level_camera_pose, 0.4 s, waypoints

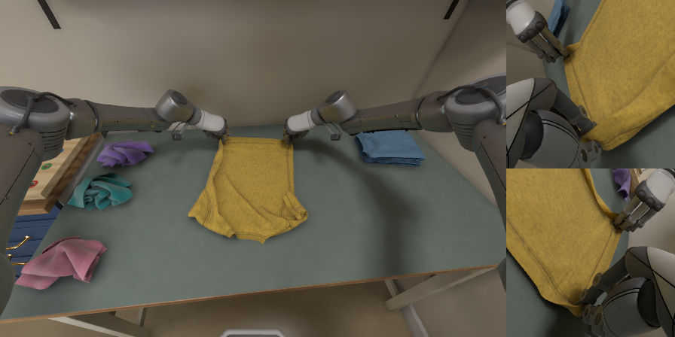R 156 523 662, 0 89 45, -100 0 0, 0, tips 20 60 129, 28 66 138, 6 46 130, -11 51 131. L -135 523 664, 0 89 45, -100 0 1, 0, tips 19 -54 131, 26 -64 137, 6 -57 135, -12 -52 131. Base. Head 0 46. Camera 1345, 0 72 69, 100 0 0
R539631416500589545400500500000t500500500i500500500m500500500r500500500 L466631416500589545400500501000t500500500i500500500m500500500r500500500 B500500500 E500500

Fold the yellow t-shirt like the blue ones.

R539634417500589545400500500000t501520487i492470487m500501500r500501500 L466634418500589545400500500000t503474485i495529487m500509495r500499500 E501498
